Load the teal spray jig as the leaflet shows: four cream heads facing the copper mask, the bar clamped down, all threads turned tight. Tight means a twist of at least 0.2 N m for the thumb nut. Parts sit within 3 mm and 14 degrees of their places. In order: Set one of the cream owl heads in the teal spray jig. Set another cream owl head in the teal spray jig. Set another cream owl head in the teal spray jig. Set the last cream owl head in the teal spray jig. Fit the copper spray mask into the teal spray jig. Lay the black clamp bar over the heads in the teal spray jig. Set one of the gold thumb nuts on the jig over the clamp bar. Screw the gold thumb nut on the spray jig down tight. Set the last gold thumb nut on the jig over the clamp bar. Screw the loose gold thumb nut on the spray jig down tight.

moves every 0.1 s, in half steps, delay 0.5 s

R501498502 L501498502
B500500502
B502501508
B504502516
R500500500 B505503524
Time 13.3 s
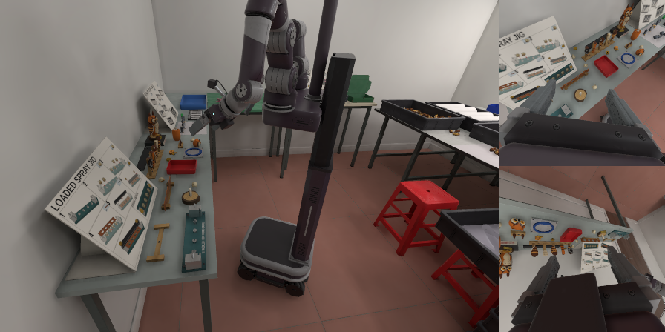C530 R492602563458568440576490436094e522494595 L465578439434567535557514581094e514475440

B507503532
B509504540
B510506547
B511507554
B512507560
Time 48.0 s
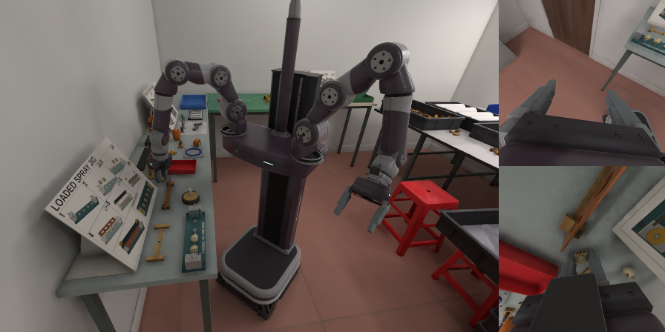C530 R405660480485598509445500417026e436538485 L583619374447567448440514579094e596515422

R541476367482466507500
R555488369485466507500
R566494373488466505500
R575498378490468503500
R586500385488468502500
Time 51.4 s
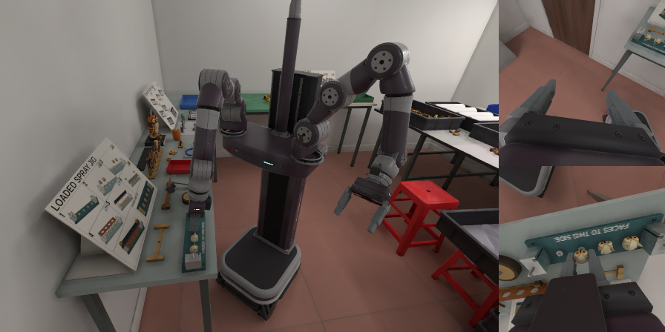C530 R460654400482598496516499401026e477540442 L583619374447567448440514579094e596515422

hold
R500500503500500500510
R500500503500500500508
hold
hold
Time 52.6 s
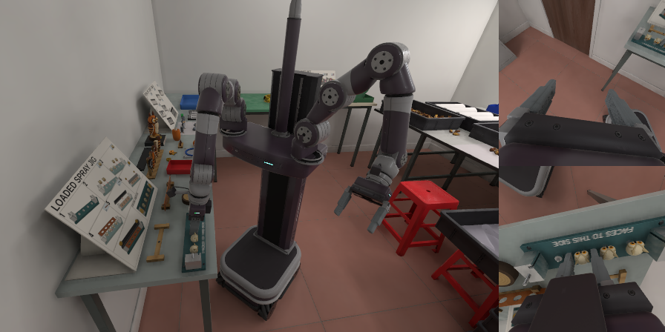C530 R460657400482598496516499401034e476543441 L583619374447567448440514579094e596515422

R427428578468536490503
R418436589474542490500
R413442593484546493500
R412444594491548495500
R408444592496552495500
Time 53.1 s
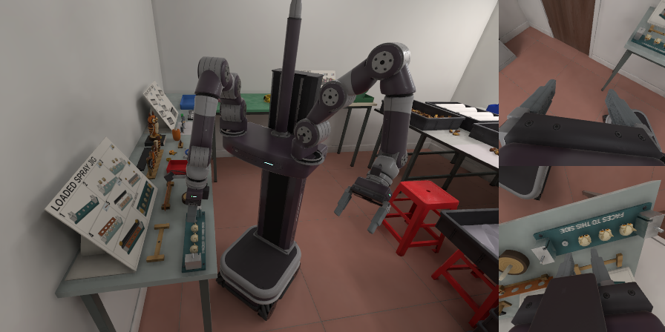C530 R457643404485598489510490401034e475530450 L583619374447567448440514579094e596515422

R403444593499554496500
R398446593499554496500
R394450588497554497503
R391456585499554498500
R390460583499554496500
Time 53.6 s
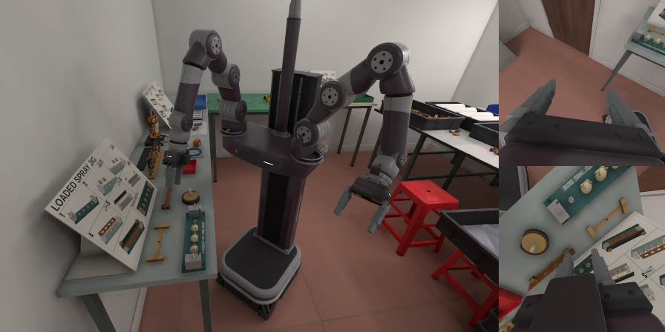C530 R436626427484595473471470409037e466513474 L583619374447567448440514579094e596515422

R390468583498552488500
R393486584498546473500
R397510580498542463500
R411550568497534461500
R432588553496526467500
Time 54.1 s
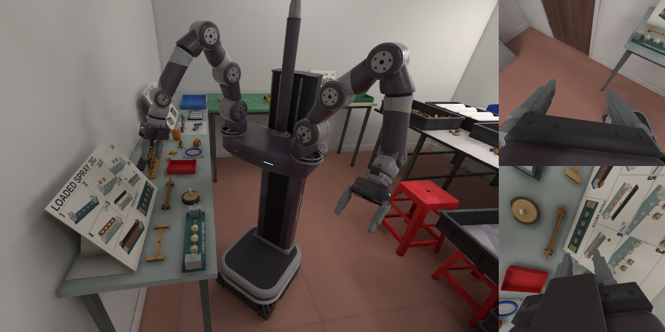C530 R410612449477595480431469435040e462508490 L583619375447567448440514579094e596515422

R462616529498516478500
R484628508
R498622494500502500500
R504606486
R504578489
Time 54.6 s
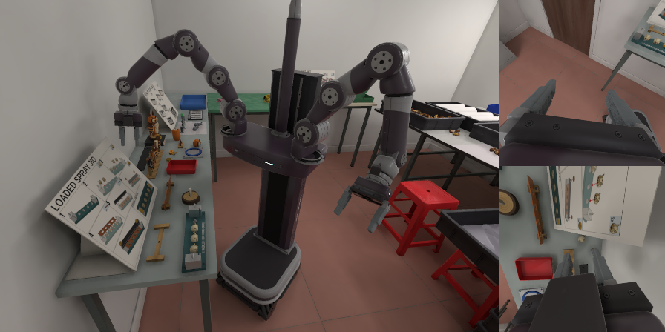C530 R383612469495599484405490469040e441517495 L583619375447567448440514579094e596515422

R502550493
R502524496
hold
hold
hold
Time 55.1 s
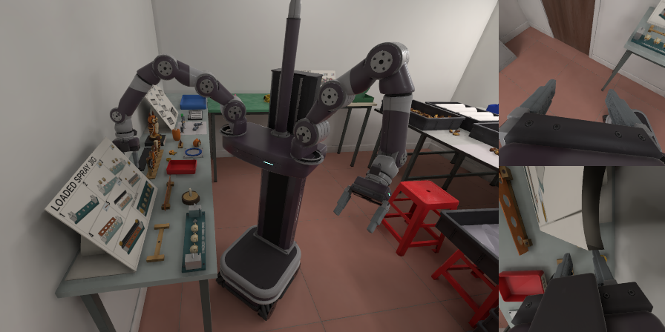C530 R378643471505598483403501476040e423538493 L583619374447567448440514579094e596515422

hold
hold
hold
R503500500
hold
